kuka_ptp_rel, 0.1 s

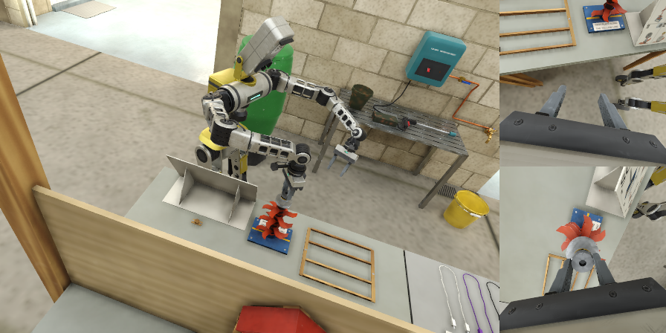R joints 109 42 -110 80 -75 86 163, 519 -256 300, 0 0 -100, -79 61 0, 38. L joints 87 32 -97 59 -59 70 -70, 576 145 219, -1 -50 -87, -100 1 0, 60. Torso joints 470. Base. Camera 811 -1104 1169, -37 65 -66, 76 62 18

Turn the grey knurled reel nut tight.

R: PTP_REL {A1 -0.13, A2 0.03, A3 0.21, A4 -0.02, A5 -0.12, A6 0.10, A7 -1.92}
R: GRIP(28.3)
